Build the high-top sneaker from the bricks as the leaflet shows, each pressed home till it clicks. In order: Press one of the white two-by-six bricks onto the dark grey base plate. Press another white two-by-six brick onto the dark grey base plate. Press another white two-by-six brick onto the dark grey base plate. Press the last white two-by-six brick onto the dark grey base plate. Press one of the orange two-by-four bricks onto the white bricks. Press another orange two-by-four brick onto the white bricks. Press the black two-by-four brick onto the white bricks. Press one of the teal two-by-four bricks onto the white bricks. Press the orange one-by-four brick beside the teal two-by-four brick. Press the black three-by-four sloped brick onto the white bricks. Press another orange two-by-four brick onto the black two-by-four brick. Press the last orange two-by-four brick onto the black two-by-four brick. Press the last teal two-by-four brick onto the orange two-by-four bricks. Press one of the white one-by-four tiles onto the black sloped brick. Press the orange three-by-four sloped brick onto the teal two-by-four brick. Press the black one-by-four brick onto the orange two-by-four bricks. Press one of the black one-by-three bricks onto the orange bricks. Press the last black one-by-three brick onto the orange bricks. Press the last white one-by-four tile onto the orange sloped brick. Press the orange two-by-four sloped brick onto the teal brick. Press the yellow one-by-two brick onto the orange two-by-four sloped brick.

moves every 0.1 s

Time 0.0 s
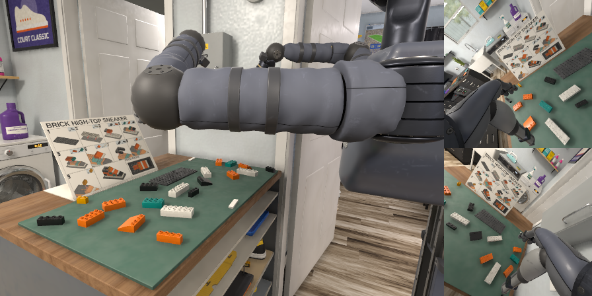C512 R523506517500600500410500543096t515488623i521606624m504606625r487607622l472604602e626459507 L456517432500600500590500457096t515512623i521394624m504394625r487393622l472396602e477500346

hold
R501500500
R503502503
R507505506500502500500
R512508510499503500500
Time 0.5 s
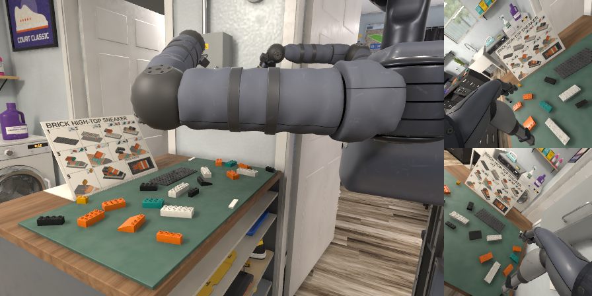C512 R525507518500600500410500544096t515488623i521606624m504606625r487607622l472604602e627460507 L456517432500600500590500457096t515512623i521394624m504394625r487393622l472396602e477500346

R516511513499503499500
R519516515499503499500e514527508
R520521514498503499500
R520526512497503499500
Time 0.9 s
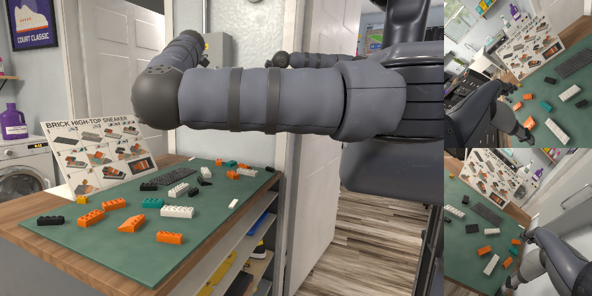C512 R533514524501600498412502548096t515488623i521606624m504606625r487607622l472604602e634472510 L456517432500600500590500457096t515512623i521394624m504394625r487393622l472396602e477500346

R518530509497503498500
R515534504497502498500e507548508
R509537497496500498500
R502538490496498498500e498554507
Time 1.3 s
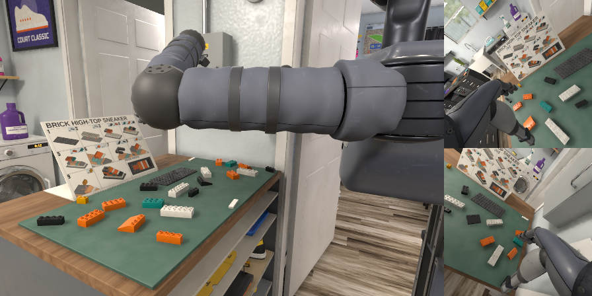C512 R539529526503600492414506550096t515488623i521606624m504606625r487607622l472604602e638493514 L456517432500600500590500457096t515512623i521394624m504394625r487393622l472396602e477500346

R495538484497496498500e489552504
R488535477497494498500e484555502
R481530470498493499500e475554500
R476525465499492500500e468549498
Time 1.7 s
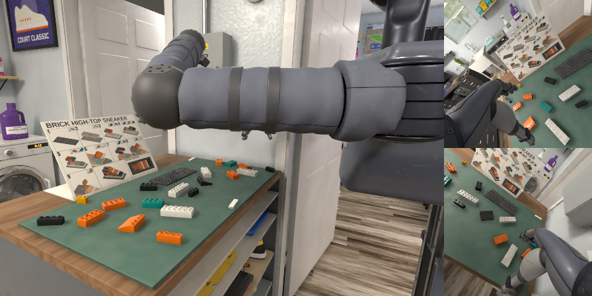C512 R534544516506599488410510542096t515488623i521606624m504606625r487607622l472604602e631516515 L456517432500600500590500457096t515512623i521394624m504394625r487393622l472396602e477500346

R472519461500490501500e463544496
R469512458501489501500e458539494
R469506457502490502500e456532492
R470501457503490503500e457526491
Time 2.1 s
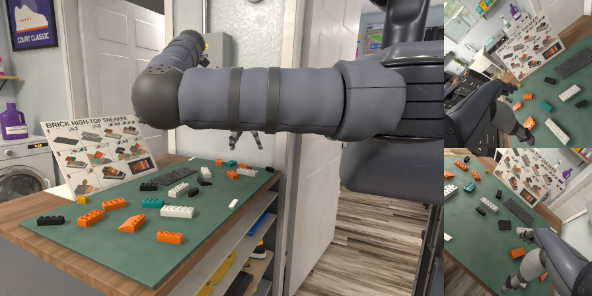C512 R521550499506599490404508528096t515488623i521606624m504606625r487607622l472604602e613533512 L456517432500600500591500457096t515512623i521394624m504394625r487393622l472396602e477500346

R473496459504490503500e459520490
R477493462504491503500e461514490
R481492467504492503500e467510491
R484493472503493503500e472507491
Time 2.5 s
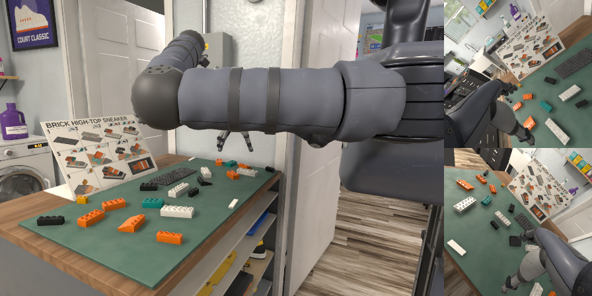C512 R510548483503600497401503515096t515488623i521606624m504606625r487607622l472604602e596540508 L456517432500600500591500457096t515512623i521394624m504394625r487393622l472396602e477500346

R488493477502495502500e478505493
R492495484502496502500e484503494
R496497491
hold
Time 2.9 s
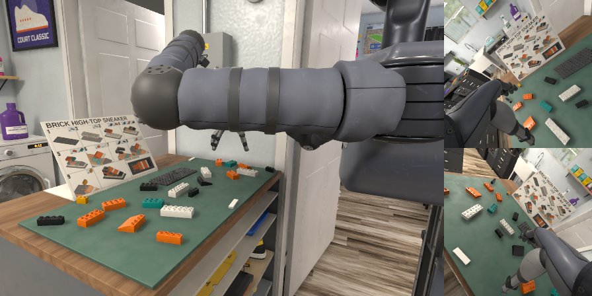C512 R506545475500600500400500509096t515488623i521606624m504606625r487607622l472604602e589541506 L456517432500600500590500457096t515512623i521394624m504394625r487393622l472396602e477500346

R500499500500500500500
hold
R500500500
hold
B500500503
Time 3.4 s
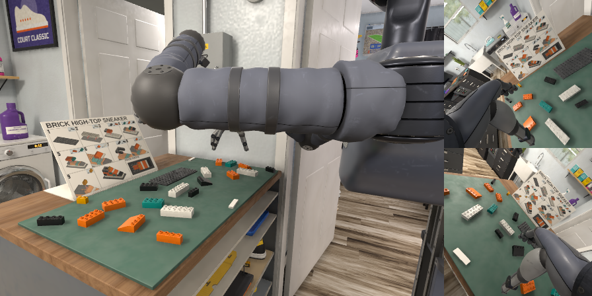C512 R506545475500600500400500509096t515488623i521606624m504606625r487607622l472604602e588541506 L456517432500600500590500457096t515512623i521394624m504394625r487393622l472396602e477500346

B500500508
B500500515
B500500521
L499500498 B500500526
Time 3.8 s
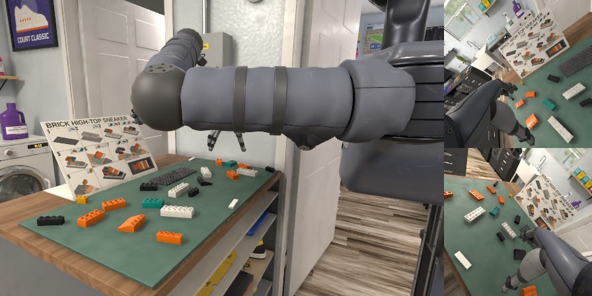C512 R502545472500600500400500505096t515488623i521606624m504606625r487607622l472604602e583541506 L454517426500600500592500461096t515512623i521394624m504394625r487393622l472396602e478500341

R500500499 B500500531
R500500499 B500500537
B500500543
B500500547
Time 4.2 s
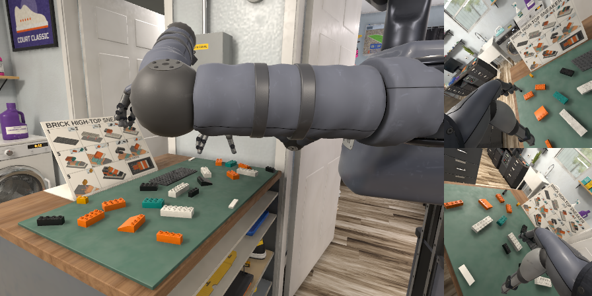C512 R492545461500600500400500494096t515488623i521606624m504606625r487607622l472604602e570541503 L449517410500600500596500471096t515512623i521394624m504394625r487393622l472396602e483500328

B500500552
B500500556
R500500499 L501499499 B500500561
B500500565
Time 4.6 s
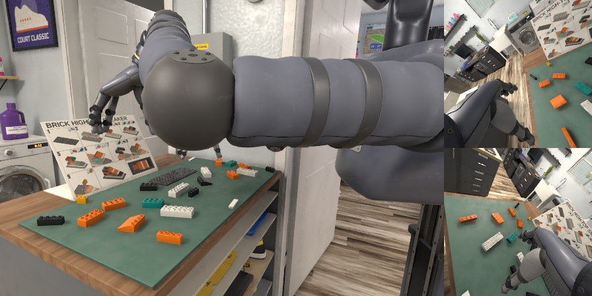C512 R480545441500600500403500478096t515488623i521606624m504606625r487607622l472604602e549541496 L446517384500600500599500488096t515512623i521394624m504394625r487393622l472396602e493500309

B500500569
R500499499 L500500499 B500500572
B500500575
B500500577
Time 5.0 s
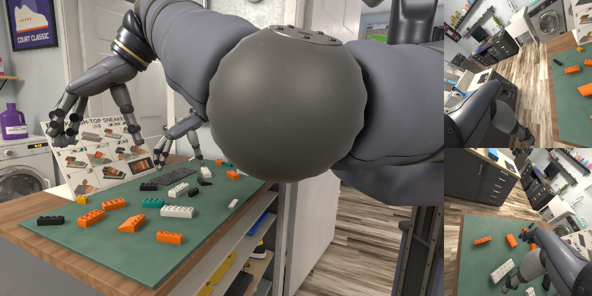C512 R469545414500600500410500457096t515488623i521606624m504606625r487607622l472604602e524541482 L449517351500600500600500510096t515512623i521394624m504394625r487393622l472396602e511500288

L501500499 B500500579
B500500582
B500500584
B500500585
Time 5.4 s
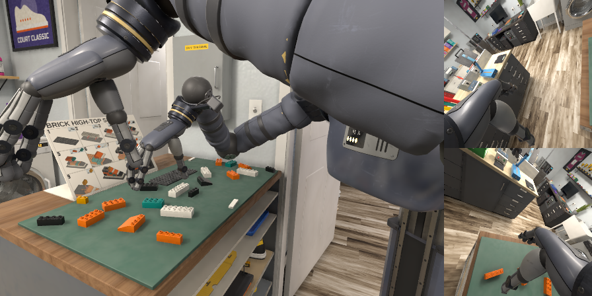C512 R465545381500600500423500436096t515488623i521606624m504606625r487607622l472604602e501541461 L461517315500600500594500534096t515512623i521394624m504394625r487393622l472396602e536500269

B500500585
B500500585
B500500585
B500500585
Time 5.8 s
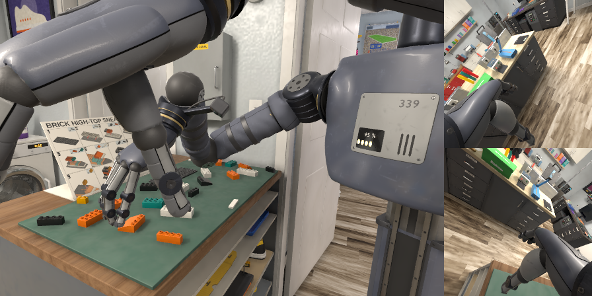C512 R469545347500600500442500418096t515488623i521606624m504606625r487607622l472604602e484541433 L482517281500600500582500557096t515512623i521394624m504394625r487393622l472396602e566500257

B500500584
B500500583
B500500581
B500500579
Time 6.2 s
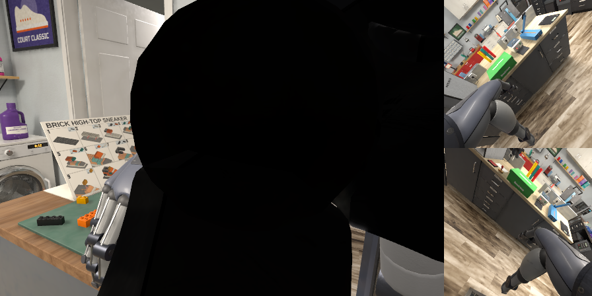C512 R481545315500600500464500407096t515488623i521606624m504606625r487607622l472604602e474541403 L510517255500600500565500576096t515512623i521394624m504394625r487393622l472396602e598500253

B500500576
B500500573
B500500570
B500500566
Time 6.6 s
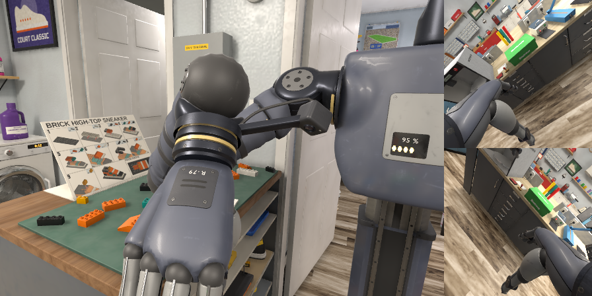C512 R498545290500600500486500401096t515488623i521606624m504606625r487607622l472604602e471541374 L540517238500600500547500588096t515512623i521394624m504394625r487393622l472396602e626500256

B500500562
B500500558
L499500501 B500500554
B500500549
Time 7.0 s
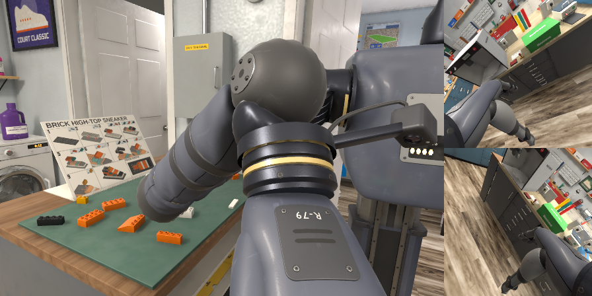C512 R516545274500600500504500400096t515488623i521606624m504606625r487607622l472604602e474541352 L566517230500600500530500595096t515512623i521394624m504394625r487393622l472396602e648500263

R499500501 B500500544
B500500539
L499499500 B500500533
B500500528
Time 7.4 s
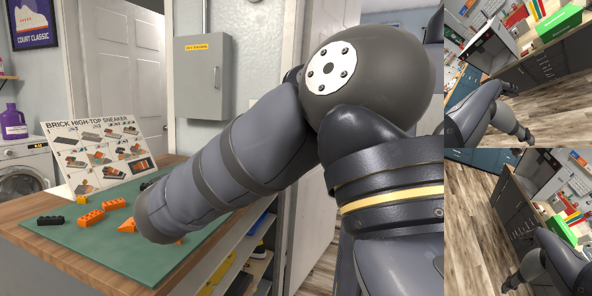C512 R529545265500600500516500401096t515488623i521606624m504606625r487607622l472604602e478541337 L584517227500600500518500598096t515512623i521394624m504394625r487393622l472396602e662500270

B500500522
B500500516
R499500501 L499500501 B500500510
B500500505
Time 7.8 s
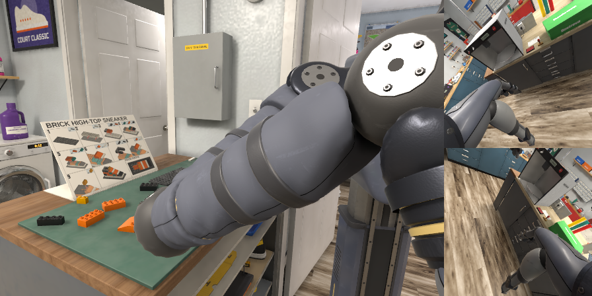C512 R535545261500600500521500402096t515488623i521606624m504606625r487607622l472604602e481541331 L592517227500600500513500599096t515512623i521394624m504394625r487393622l472396602e667500273

B494500501
B481500500
B466500500
B454500500
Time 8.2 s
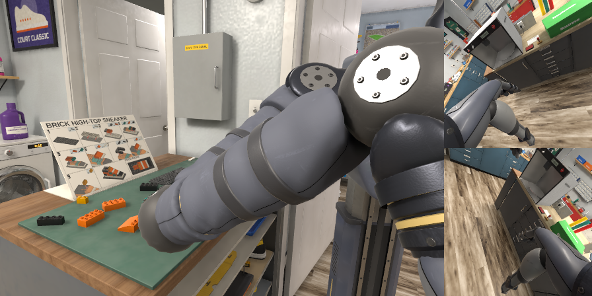C512 R536546267500600501522501402096t515488623i521606624m504606625r487607622l472604602e482541338 L593518233500600501513499599096t515512623i521394624m504394625r487393622l472396602e668500281

B446500499
L501496506 B442500499
B444500500
B450500500
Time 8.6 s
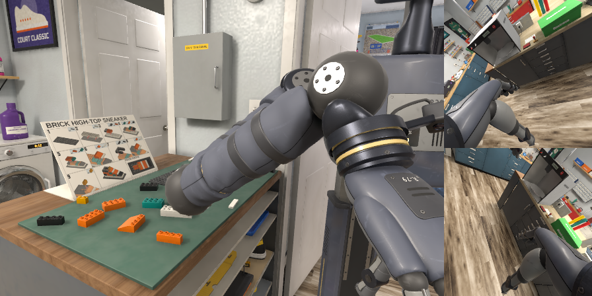C512 R539545294500600500522500402096t515488623i521606624m504606625r487607622l472604602e485541362 L596516260500600500513500599096t515512623i521394624m504394625r487393622l472396602e671500305

B460500500
B473500500
B488500500
hold
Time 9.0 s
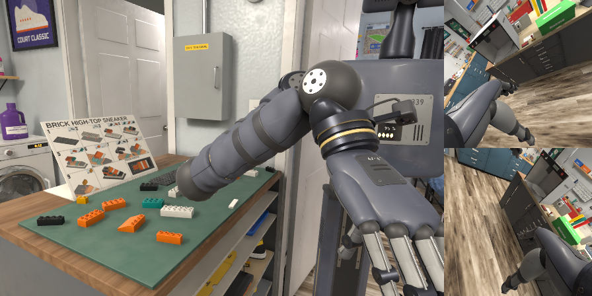C512 R541545307500600499522499402096t515488623i521606624m504606625r487607622l472604602e487541375 L598516273500600499513501599096t515512623i521394624m504394625r487393622l472396602e673500317

hold
hold
hold
hold
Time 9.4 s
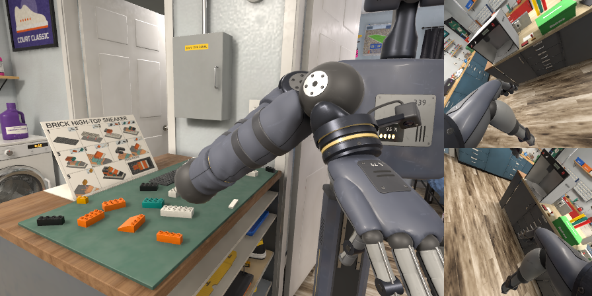C512 R541546305500600500522500402096t515488623i521606624m504606625r487607622l472604602e486541374 L598517270500600500513500599096t515512623i521394624m504394625r487393622l472396602e673500317

B500500498
B500500493
B500500485
B501500475
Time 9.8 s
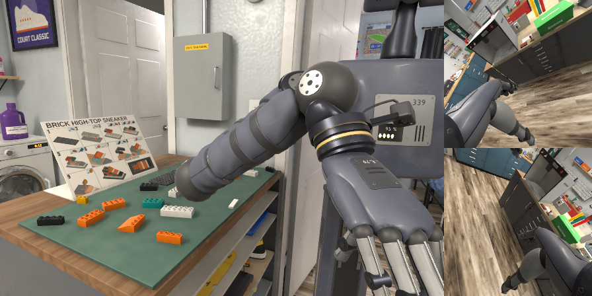C512 R539545306500600500520500402096t515488623i521606624m504606625r487607622l472604602e486541377 L595517271500600500515500599096t515512623i521394624m504394625r487393622l472396602e671500316

B501500466
R498500501 L498500501 B501500459
B501500452
L499500500 B501500445
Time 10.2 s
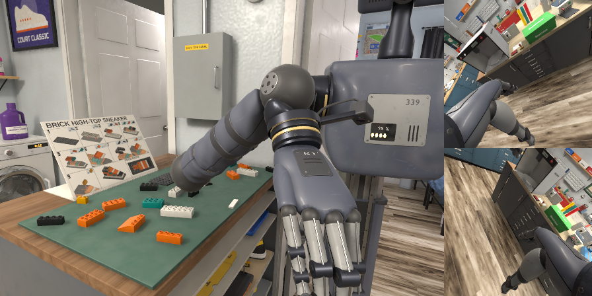C512 R525545315500600500508500400096t515488623i521606624m504606625r487607622l472604602e481541391 L576517273500600500527500596096t515512623i521394624m504394625r487393622l472396602e657500308

R500500501 B501500439
L499499501 B501500433
B502500428
R499500501 B502500425
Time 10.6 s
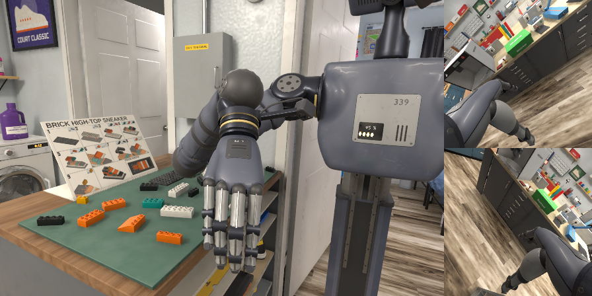C512 R505545333500600500488500401096t515488623i521606624m504606625r487607622l472604602e477541416 L546517281500600500545500589096t515512623i521394624m504394625r487393622l472396602e633500299

B502500422
B502500419
B502500418
B501500418
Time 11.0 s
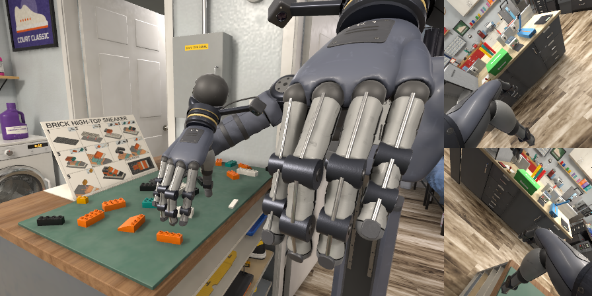C512 R485546358500600500464500407096t515488623i521606624m504606625r487607622l472604602e479541447 L513517298500600500566500575096t515512623i521394624m504394625r487393622l472396602e602500295

L500500501 B501500418
B502500420
B502500423
B502500426
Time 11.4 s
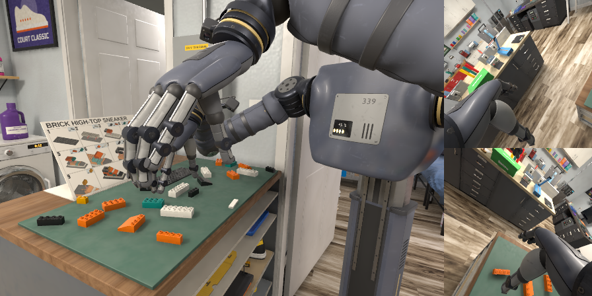C512 R473546389500600500443500418096t515488623i521606624m504606625r487607622l472604602e488541476 L486517323500600500582500557096t515512623i521394624m504394625r487393622l472396602e571500299

B502500430
B501500435
L501499499 B501500442
R501499499 B501500448
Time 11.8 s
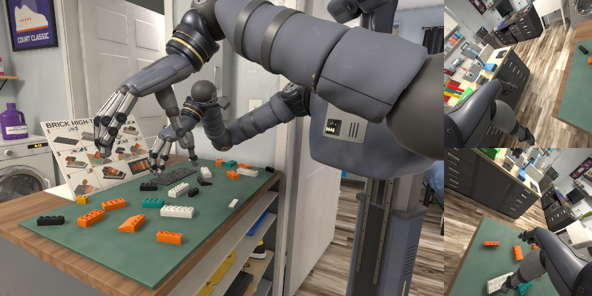C512 R469546415500600500427500431096t515488623i521606624m504606625r487607622l472604602e501541497 L468517348500600500592500540096t515512623i521394624m504394625r487393622l472396602e547500308

B501500455
B501500463
L501500499 B501500471
B501500479
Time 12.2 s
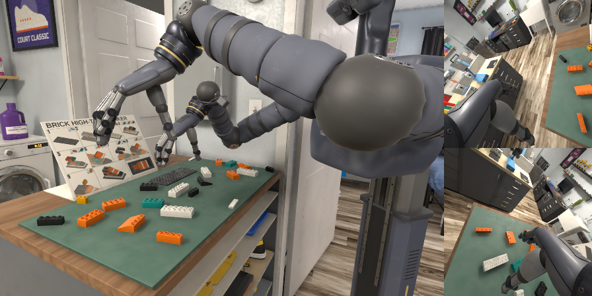C512 R469545430500600500420500440096t515488623i521606624m504606625r487607622l472604602e510541508 L460517364500600500596500529096t515512623i521394624m504394625r487393622l472396602e533500315

B500500488
R500500498 L501500498
hold
hold
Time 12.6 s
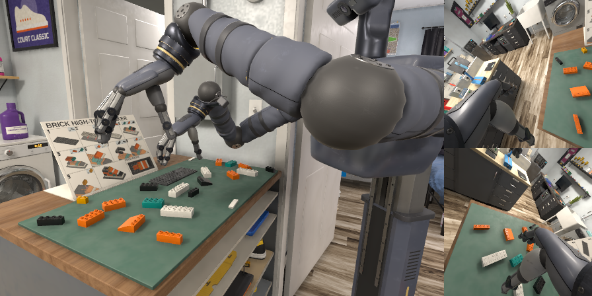C512 R469545433500600500419500442096t515488623i521606624m504606625r487607622l472604602e512541510 L460517367500600500596500527096t515512623i521394624m504394625r487393622l472396602e531500316

hold
hold
hold
R500503500e500503500 L500503500e500503500
